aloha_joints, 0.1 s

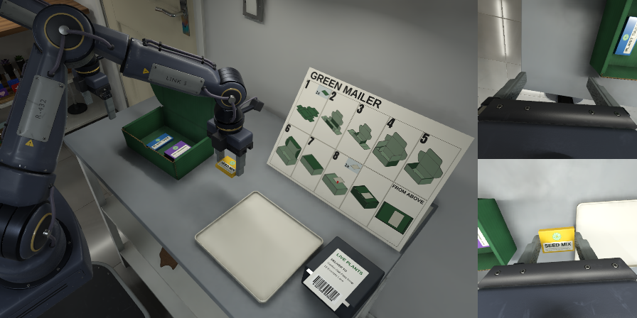R joints -36 56 -73 86 38 66 -36, 522 -273 105, 0 0 -100, 2 -100 0, 59. L joints -5 22 5 112 -28 54 34, 407 182 112, 0 1 -100, 10 -99 -1, 110. Torso joints 472. Base. Camera 89 -736 711, 52 52 -68, 71 -70 1
[-0.092, 0.379, 0.093, 1.953, -0.483, 0.938, 0.595, 1.00, -0.636, 0.981, -1.270, 1.496, 0.658, 1.145, -0.636, 0.53, 0.472, 0.000, 0.000, 0.000]

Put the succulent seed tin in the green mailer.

[-0.092, 0.380, 0.093, 1.954, -0.483, 0.936, 0.595, 1.00, -0.763, 1.005, -1.268, 1.530, 0.664, 1.147, -0.555, 0.45, 0.472, 0.000, 0.000, 0.000]
